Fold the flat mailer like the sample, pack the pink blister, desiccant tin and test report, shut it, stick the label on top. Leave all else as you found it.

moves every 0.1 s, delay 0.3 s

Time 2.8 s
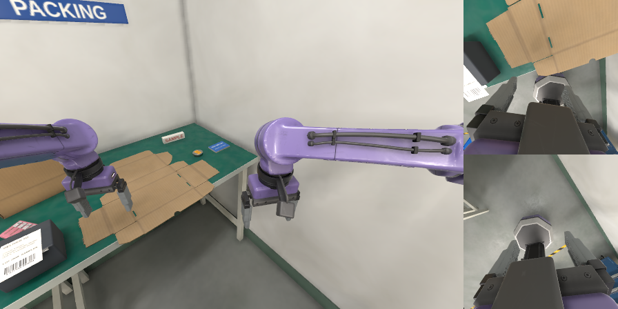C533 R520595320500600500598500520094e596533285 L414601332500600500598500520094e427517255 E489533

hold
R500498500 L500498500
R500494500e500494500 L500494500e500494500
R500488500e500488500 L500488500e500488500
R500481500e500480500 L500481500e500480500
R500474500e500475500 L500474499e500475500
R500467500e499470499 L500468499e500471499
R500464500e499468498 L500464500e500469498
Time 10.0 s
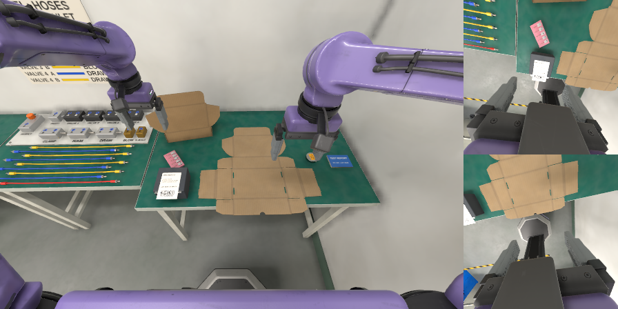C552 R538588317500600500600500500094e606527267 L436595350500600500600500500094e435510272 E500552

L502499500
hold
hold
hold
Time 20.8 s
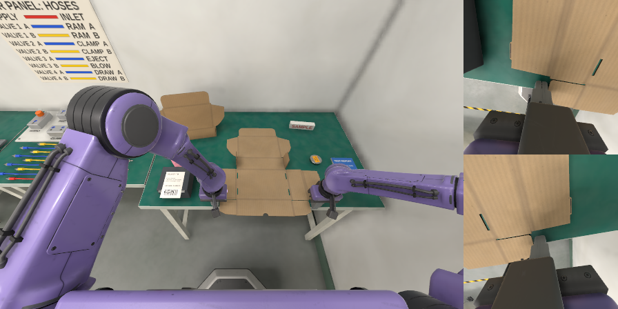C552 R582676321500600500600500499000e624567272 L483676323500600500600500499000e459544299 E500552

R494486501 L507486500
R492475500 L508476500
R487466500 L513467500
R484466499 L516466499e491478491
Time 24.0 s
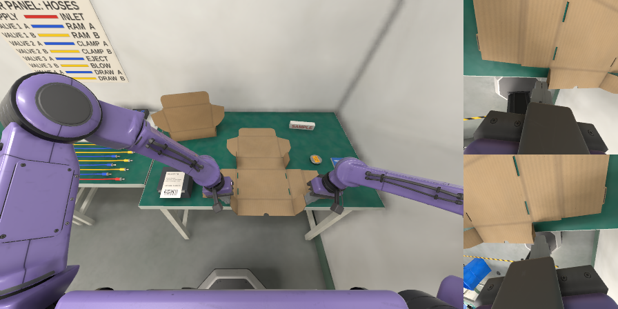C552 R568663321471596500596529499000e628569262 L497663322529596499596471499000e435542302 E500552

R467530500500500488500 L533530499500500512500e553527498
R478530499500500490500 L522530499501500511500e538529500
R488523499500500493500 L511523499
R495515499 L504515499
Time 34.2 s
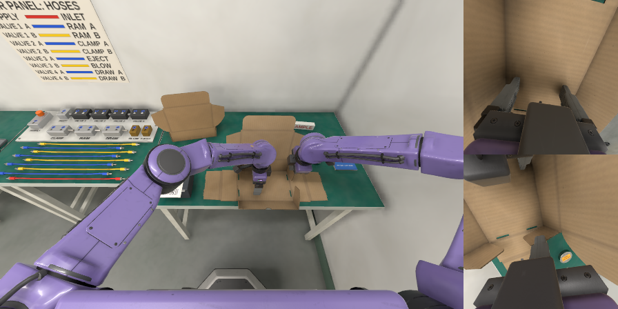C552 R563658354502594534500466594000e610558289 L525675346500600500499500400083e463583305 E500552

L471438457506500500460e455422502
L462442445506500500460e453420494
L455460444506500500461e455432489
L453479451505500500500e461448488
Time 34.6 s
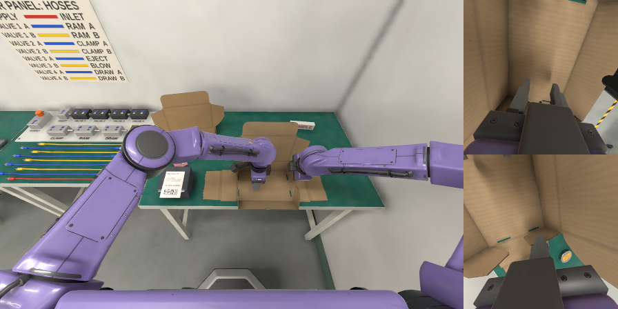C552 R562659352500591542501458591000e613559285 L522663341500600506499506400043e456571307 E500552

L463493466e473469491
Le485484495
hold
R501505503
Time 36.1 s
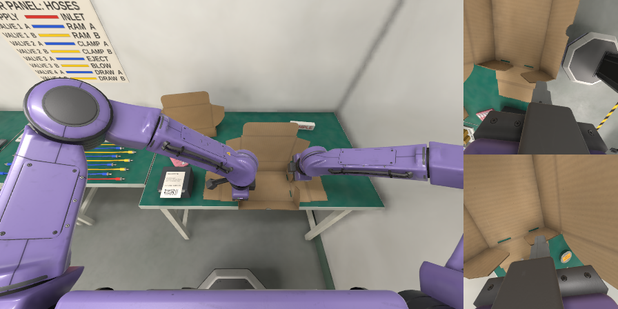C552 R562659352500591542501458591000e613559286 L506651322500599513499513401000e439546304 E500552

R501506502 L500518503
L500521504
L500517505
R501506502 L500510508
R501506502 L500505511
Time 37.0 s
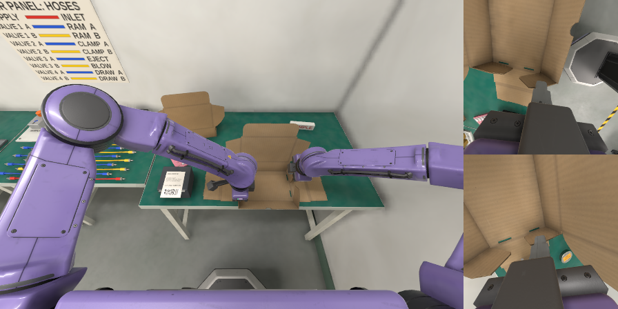C552 R562660352500591542501458591000e613559286 L506656324501599514499514401000e441549305 E500552

L500510523e499526507
L500512522494500500500
L500514520
L500515518500500500500
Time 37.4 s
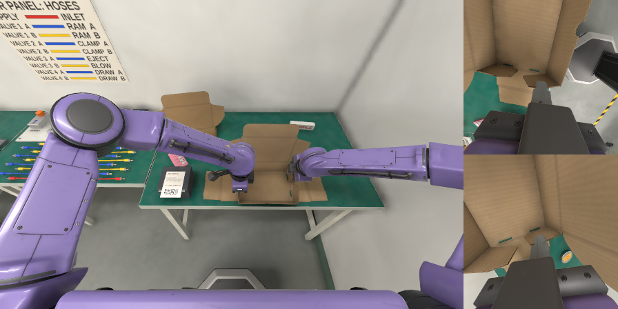C552 R562659352500591542501458591000e613559286 L506656330500600505499505400000e439555307 E500552

L500513515505500500500
L500509513510500500512
L500505514513500500500
L500504513511500500527
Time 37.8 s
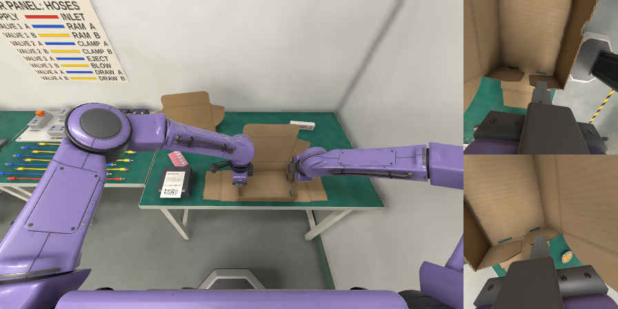C552 R562659351500591542501458591000e613559286 L506658336500600501499501400000e439560308 E500552

L500503516
L500508513501501501521
L500509513493500501500
L500514506486501501500
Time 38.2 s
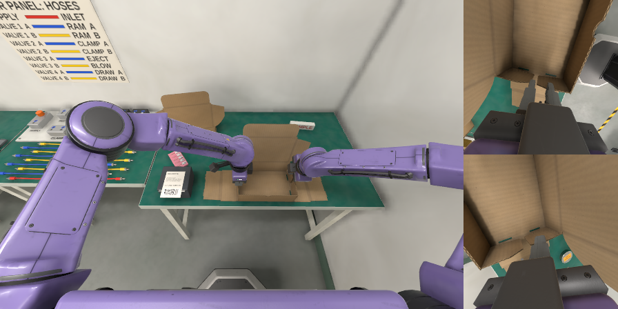C552 R562660352500591542501458591000e613559286 L506658341501599512500512401035e441557308 E500552

L500513503485500500500
L500511500488500500500
L502509499
R501503503 L504508499498500500500e502509501
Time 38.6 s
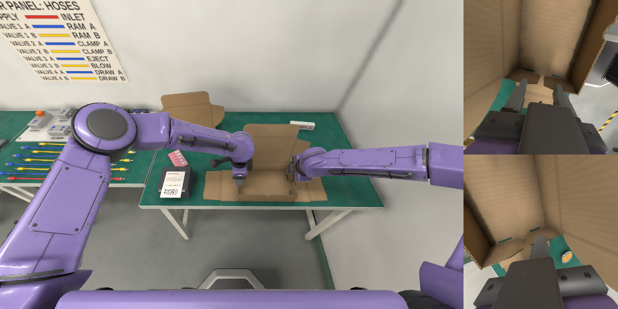C552 R562659352500591542501458591000e613559286 L506658345500600509499509400055e442560308 E500552

R501496501 L507508501501500500500
R502487497499503500500 L511508502503500500505
R506482489496517504500 L511508501503500500500
R511480480493533507500 L510508501503500500500
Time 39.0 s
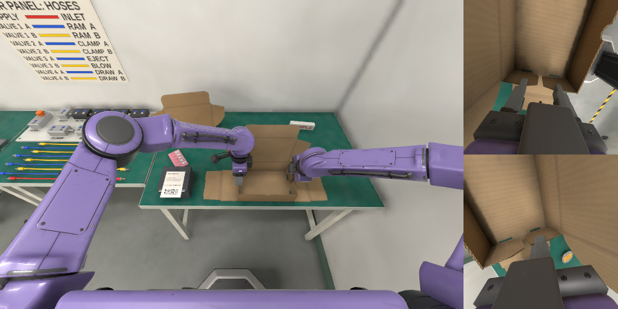C552 R562660352500591542501458591000e613559286 L506659345500600499499499400055e443564309 E500552

R518486478489547511500e507490488 L507508500
R526491480488555512500e507492488
R535497486487558513500e508498489
R543502493486559513500e508500490
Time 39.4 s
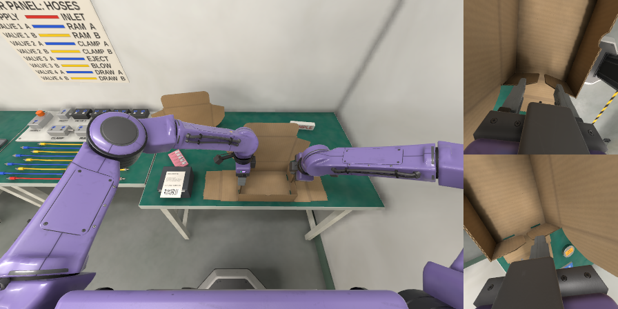C552 R563655349503592540513460591000e614556283 L509659345500600502499502400059e444564309 E500552

R547506498486559513500e507504492
R549511501487557513500e506508495
R551519502488550511500e506511496
R553528503490542509500e506516498
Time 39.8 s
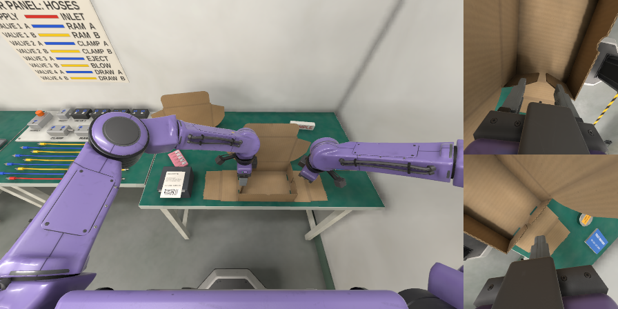C552 R572653343509597524566476571000e617555279 L510659345500600503499503400060e445564308 E500552

R555536504492535507500e505522501
R552542504493530506500e502524505
R540543504495522504500
R524539503
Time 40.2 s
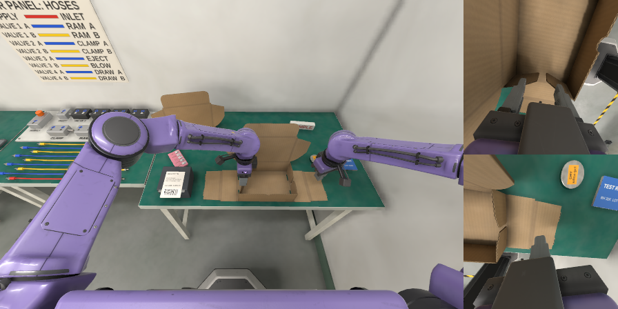C552 R587657343505600507596493527000e619558278 L510659345500600503499503400060e445564308 E500552

R511528502
hold
R501507501
hold
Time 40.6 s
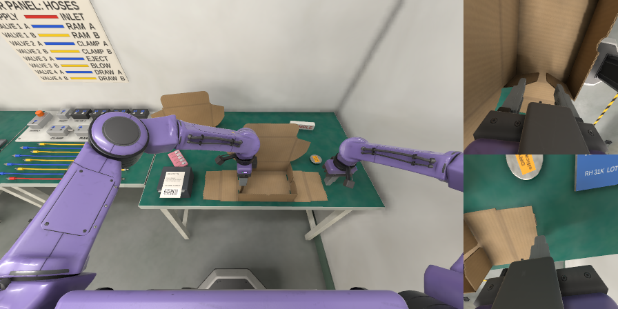C552 R600670344500600499600500501000e618564280 L510659345500600503499503400060e445564308 E500552

hold
hold
R499505501
R498509501
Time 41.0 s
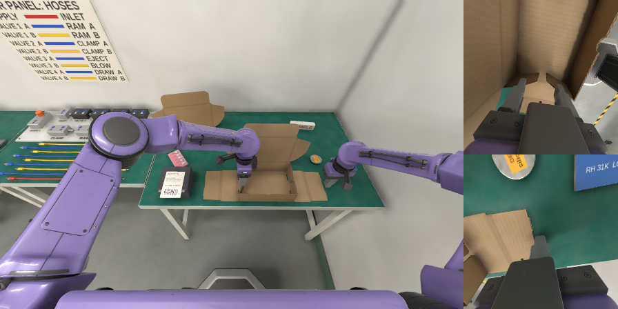C552 R602674344500600500600500499000e618566281 L510659345500600503499503400060e445564308 E500552

R495509501
R493506501
R493498501
R494493501500500502500
R495487501500500507500
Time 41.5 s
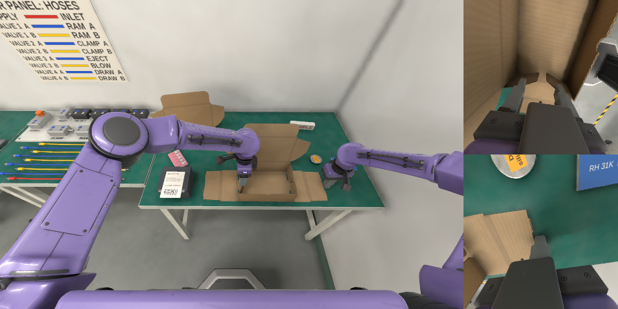C552 R601675344501600500600499499000e617567282 L510659345500600503499503400060e445564308 E500552

R494482501500500513500
R491478501500500519500
R489476501500500523500
R485476501500500526500
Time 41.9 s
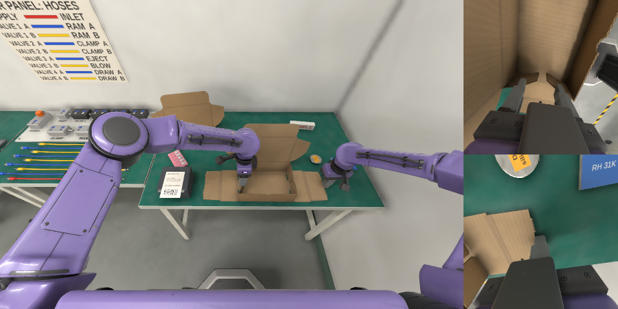C552 R600674344500600500600500499000e617566282 L510659345500600503499503400060e445564308 E500552

R481478501501500527500
R476480502501500526500
R470482502501500524500
R464487502500500520500
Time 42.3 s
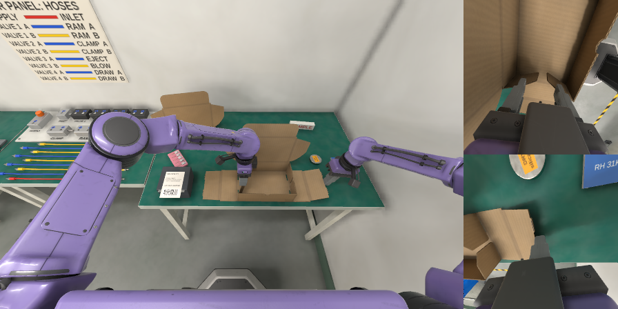C552 R598667344479598499598521499000e621567276 L510659345500600503499503400060e445564308 E500552

R462497502500500517500e500511501
R468520502
R478541501500500507500 L499506500500501500500
R493539501
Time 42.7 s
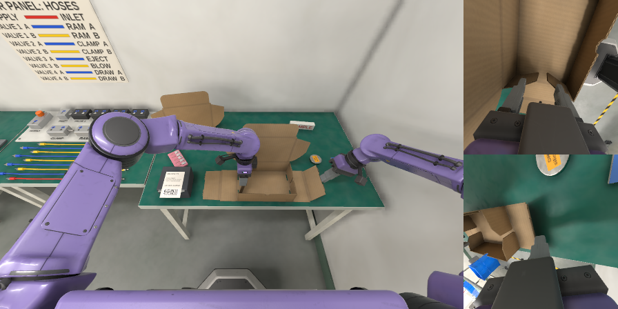C552 R591661344456590500590544499000e624570273 L510659345500600503500503400060e445564309 E500552

R500525500
R497499500500500501500
R490478500500500502520
R482467501502501502500
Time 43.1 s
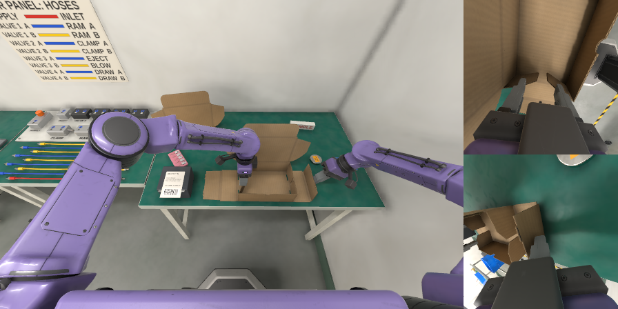C552 R583668344447585500585553499000e622575276 L510659345500600504499504400060e445564308 E500552

R478466502504502501540
R476474504506504501531
R475482505508505500500
R470487507511508500500
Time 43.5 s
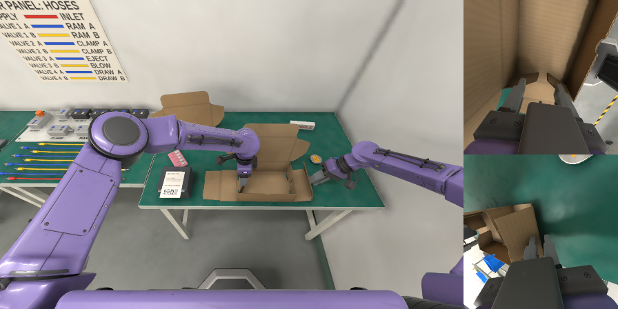C552 R582666344446584501584554499020e622574275 L510659345500600504499504400060e445564308 E500552

R465489508514509499500e507496486
R461491509517511497500
R461493509518511494500
R467497508517510490500
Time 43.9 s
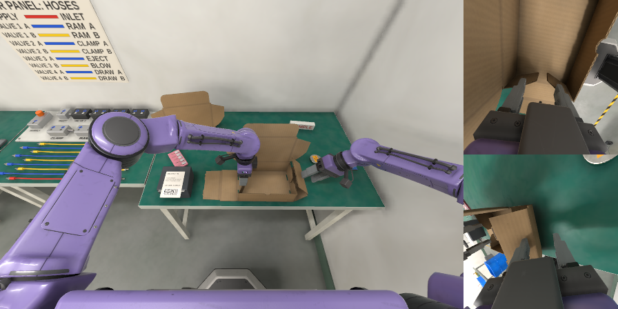C552 R575659345446584509584554499051e625571271 L510659345500600504499504400060e445564308 E500552

R476500507516508487500e484464520
R484502506514506485500e478460526
R488504505513505484503e481474523
R491510505514504479500e491503516
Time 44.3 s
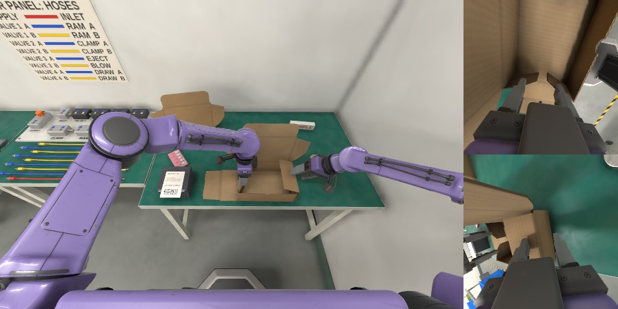C552 R564657348453583530587550499051e625567270 L510659345500600504499504400060e445564308 E500552

R494515507518505474500e496527514
R498519510520505472500e495534517
R501519512520505473493
R502517511516503479500
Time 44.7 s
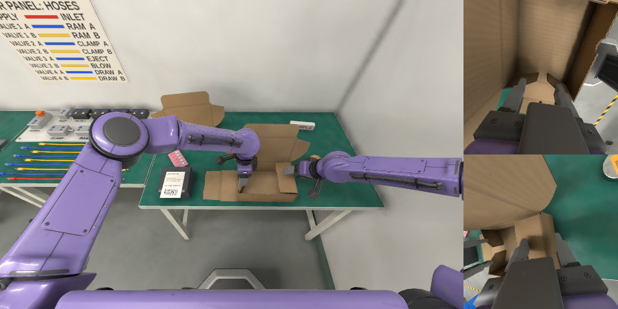C552 R559658348469584544594535500053e620559276 L510659345500600504499504400060e445564308 E500552

R503516507511502485492
R507513505506501491500
R509509503503501495487
R510506502
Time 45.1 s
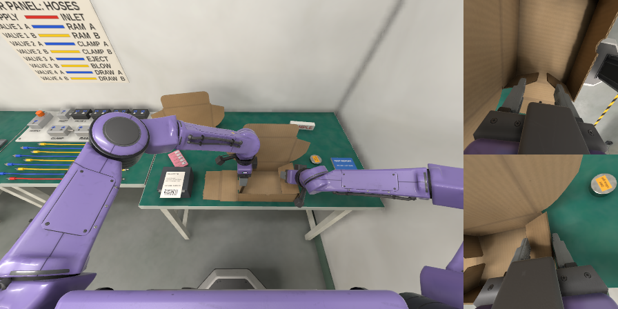C552 R558664350494580560600508500047e617568282 L510659345500600504499504400060e445565308 E500552

R509504501500500499492
R509504501
R508504501500500499493
R508507501
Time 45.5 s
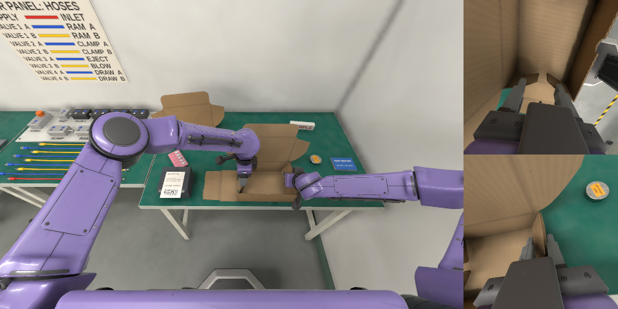C552 R560666351500577564600501499027e616571284 L510659345500600504499504400060e445565308 E500552

R507511501500501498500
R505515501
R503519501
R503517502
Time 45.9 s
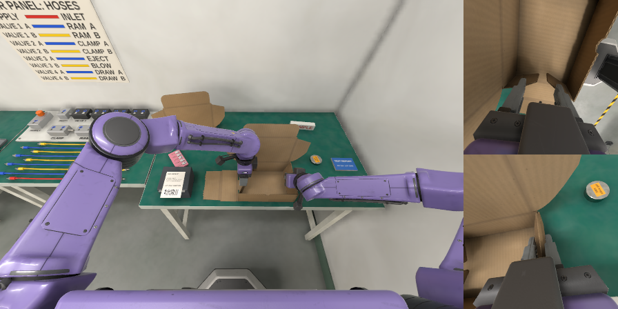C552 R561667351498576565600502500020e617571283 L510659345500600504499504400059e445564308 E500552

hold
hold
hold
hold
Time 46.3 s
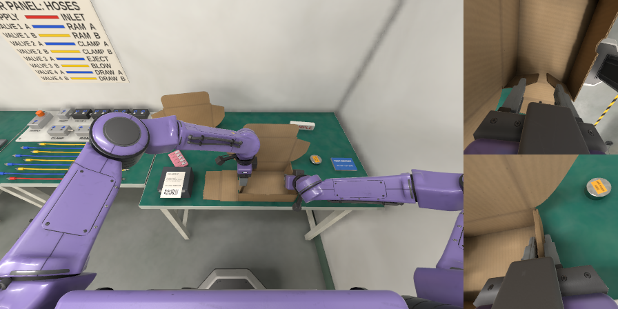C552 R561670352499576565600501500018e616573284 L510659346500600504499504400059e445565309 E500552

R503509502
hold
hold
R503505502
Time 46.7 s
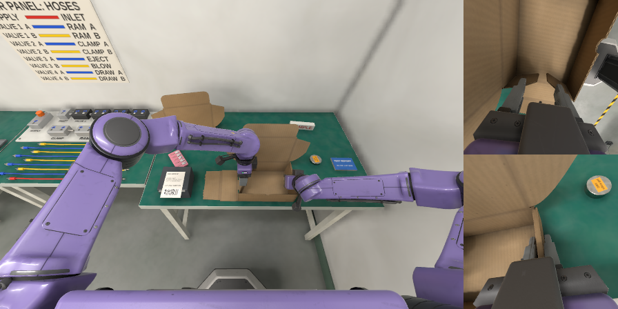C552 R561670351500578563600500499018e616573285 L510659346500600504499504400060e445565309 E500552

R504502503502500500495
R504501503
R504501503502500500495
R503501503502499499495
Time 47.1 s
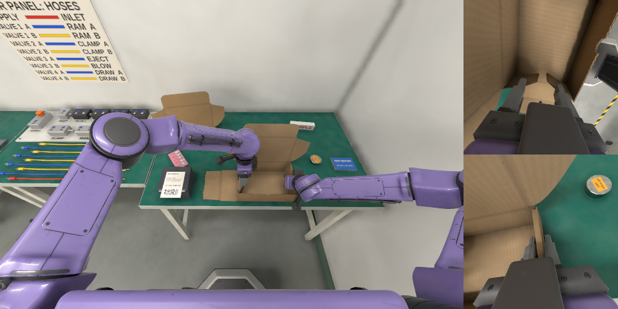C552 R561671351500578563600500499018e616573285 L510659346500600504499504400060e445565309 E500552

hold
R502501503502499500496
R502501503502499500505
hold
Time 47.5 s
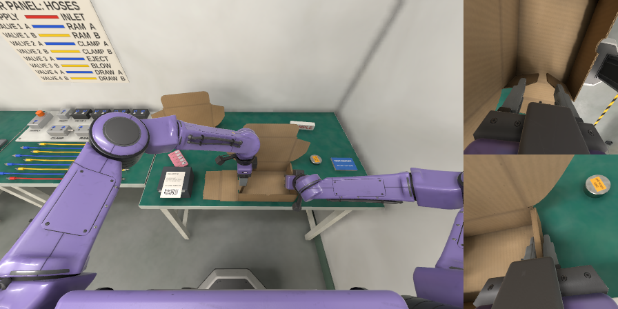C552 R562670351501578563600500499014e616572284 L510659345500600504499504400060e445565308 E500552

hold
R502504503502500500507
R502506503
R502509503
R502511503
hold
R503511502
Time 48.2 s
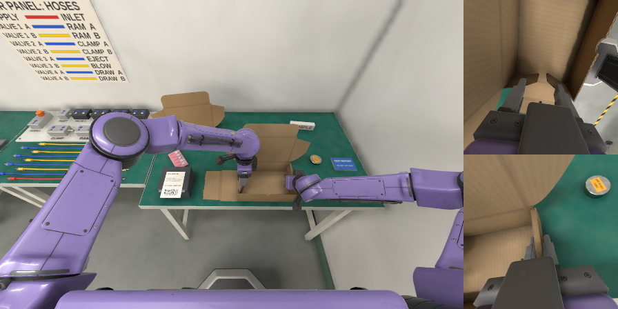C552 R562670351500577563600500499014e616573285 L510659346500600504499504400060e445565309 E500552

hold
hold
hold
hold
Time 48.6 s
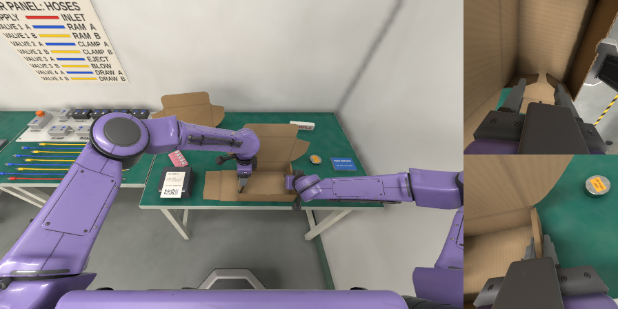C552 R562671352501577564600500499014e616573285 L510659346500600504499504400060e445565309 E500552

hold
R503510502501499499510
R503510502501499497503
R505511502501499495500
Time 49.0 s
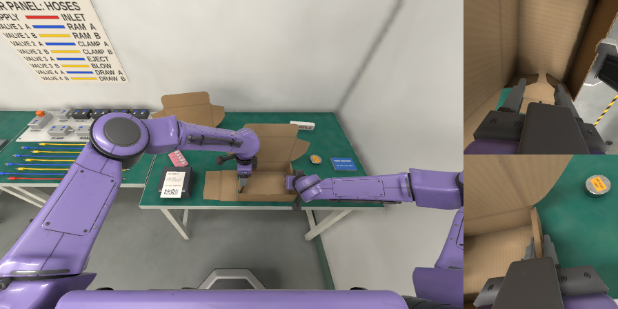C552 R562671352501577564600500499014e616573285 L510659346500600504499504400060e445565309 E500552

R506511503502500492507
R507511503502500491500
R507511503502500490500 L499505500500497500500
R507511503502500491500 L495496498499483500500
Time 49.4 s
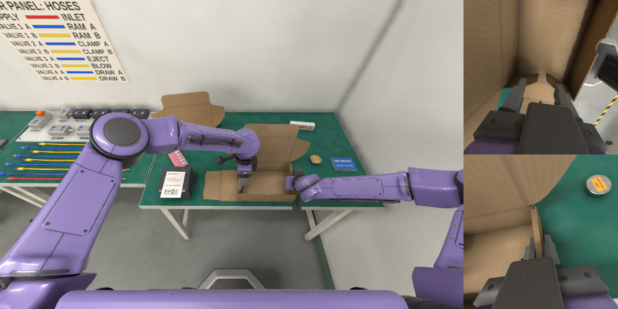C552 R562671351502578563600498500017e615573286 L510659346500600504499504400059e446565309 E500552

R506510503503500493500 L489486495499466500460e494478497
L480480494499451500460e488467494
L471479496499444500460e483464493
R503507503503501502500 L459488499499441499480e478466492
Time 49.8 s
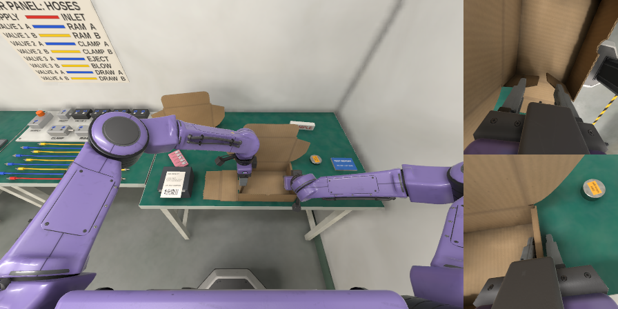C552 R563671351508578562599489500024e613572288 L510659345500600503507503400060e445564309 E500552

R501505503503501506500 L450497501498440499500e475472492
R500503503503501510500 L444505503498440499500e474476492
R499502503503501511477 L442510504498442499500e475482493
R499502503 L442519504498449499500e476490495
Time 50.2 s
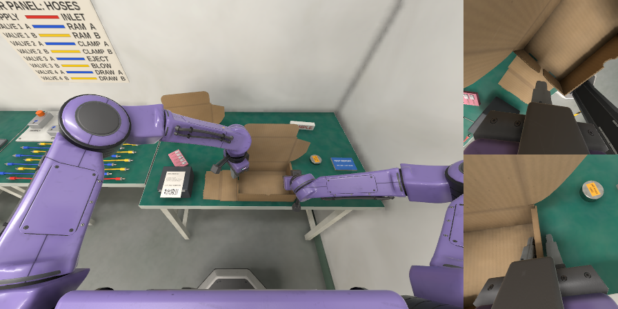C552 R563671351509578562599489500024e613572288 L500653343499600503559503419000e441554307 E500552

R500503503503500505500 L442528505499457500500e478499498
L444537505499464500500
L448542505499470500500
R502503503 L461543504499479500500
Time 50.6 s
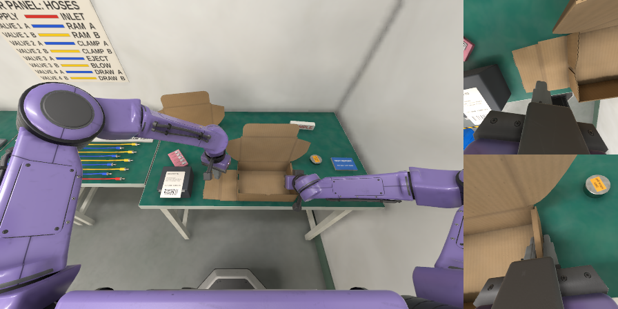C552 R562671351501578562600499499014e615572285 L483656344500600501594500466000e433548304 E500552

L476540502
L490528501500495500500
L497516501
hold
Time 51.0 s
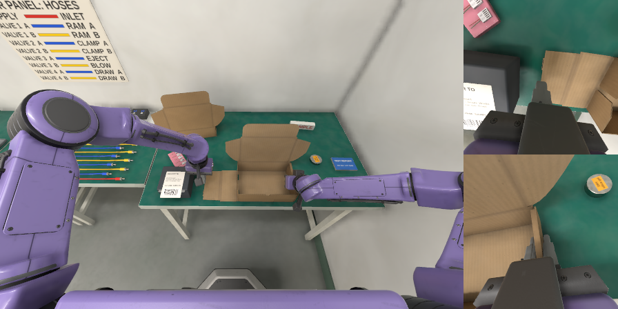C552 R562671351500578563600500500014e616572284 L468668345500600500600500496000e428551305 E500552

hold
hold
hold
L500506500
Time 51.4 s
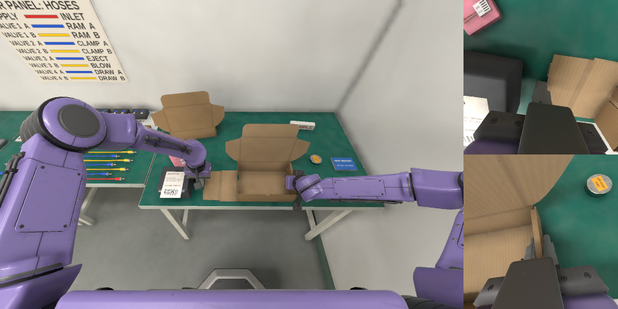C552 R562671351500578563600500500014e616572284 L466673345500600500600500499000e428555306 E500552

L500509500
L503510500
L506506501
L507499501
L507494501500500499500
L506488501500500494500e485496497
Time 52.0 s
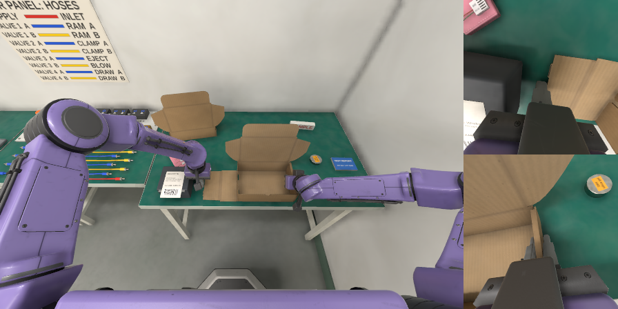C552 R562671351500578563600500500014e616572284 L466675345500600500600500499000e429556306 E500552

L507482500500500488500e468497494
L509478500500500481500e453499490
L512475500499500476500e446504487
L516476500499500474500e444512485
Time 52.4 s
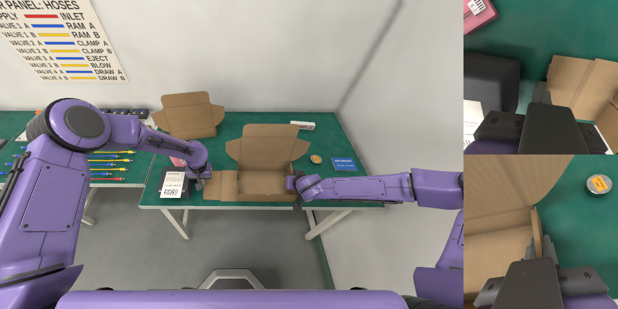C552 R562671351500578563600500499014e616572284 L467674345500600500600500499000e429555306 E500552

L520478500499500473500e448519485
L525480500500500474500
L530482501500500476500
L536487500500500481500
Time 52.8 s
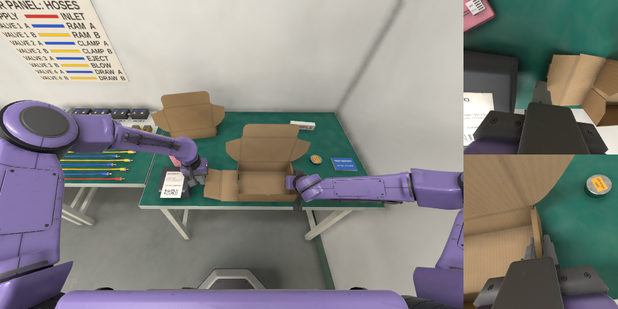C552 R562671351500578563600500500014e616573284 L470667345521598500598479499000e415556303 E500552

L539497500500500487500
L532520501500500494500
L520537501500500499500
L507538500
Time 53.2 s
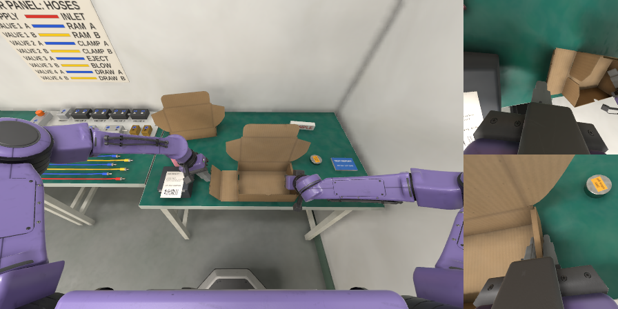C552 R562671351500578563600500500014e616573284 L477661345544590500590456499000e404562300 E500552

L499525500
L502499500500500498500e494507498
L510478500500500494520e489499495
L518468501501499492500
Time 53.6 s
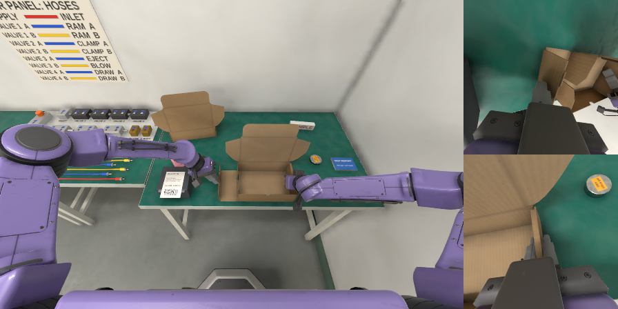C552 R562671351500578563600500500014e616572284 L484669345548588500588452499000e408568303 E500552

L523467502503498493540
L524474503506496495540
L526481504509494497540
L531486505512492499540
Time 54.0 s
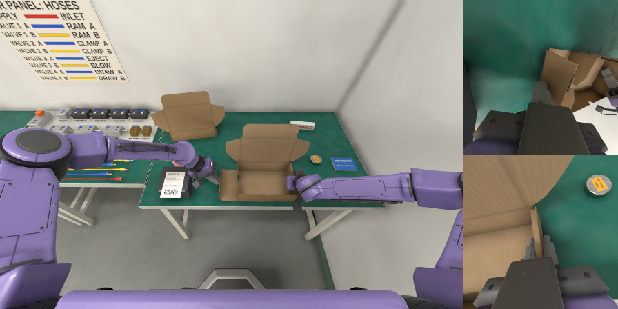C552 R562671351500578563600500500014e616573284 L485666345551586500586449499000e406568302 E500552

L538488506514491500527
R501503502 L542491507516490503500
L539493508517490505500
L526496507514492505500e595451490
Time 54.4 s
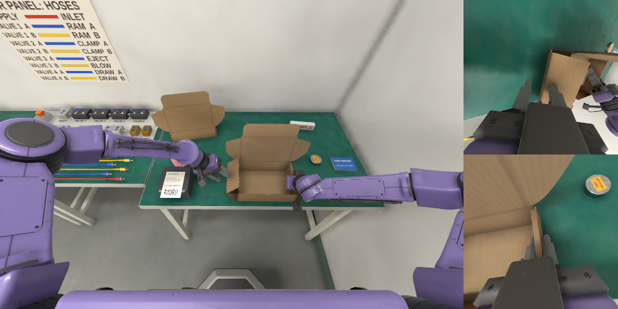C552 R562671351501578563600500499014e616573284 L493659346554584509584446500040e409562303 E500552

Le558473490
Le520491495
L500500503e501500500
Le494503502
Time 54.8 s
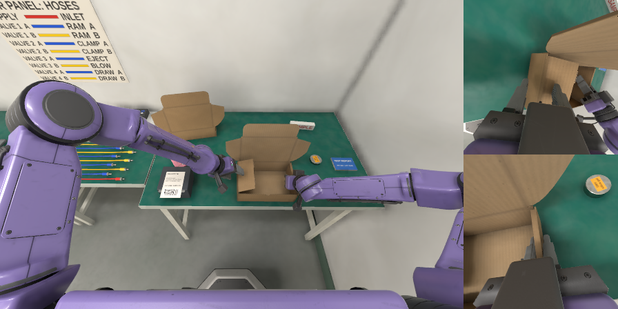C552 R562671351500578563600500499014e616573284 L504657347550582528586448499050e436544303 E500552

hold
Le493504502
hold
Le492505502
